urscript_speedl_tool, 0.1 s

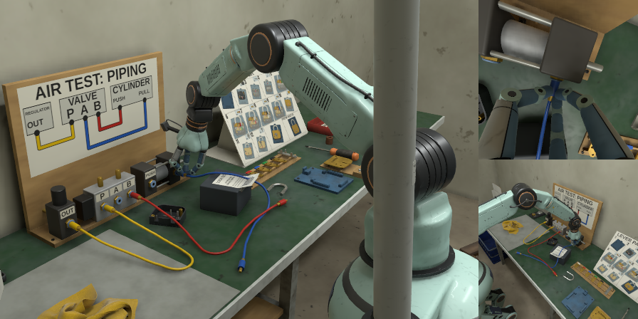R -146 617 1340, -23 96 15, 74 7 67, 2, tips 0 -18 142, 1 1 146, -8 2 148. Base. Camera 676, 1 40 92, 100 -2 0

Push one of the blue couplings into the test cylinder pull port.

speedl(in_tool([-0.020, 0.001, -0.016, 0.00, 0.00, 0.00]), a=5)
rq_move(156)
set_thumb([0.000, 0.000, 0.000])
set_index([0.000, 0.000, 0.000])
set_middle([0.000, 0.000, 0.000])
set_base([0.000, 0.000, 0.00])
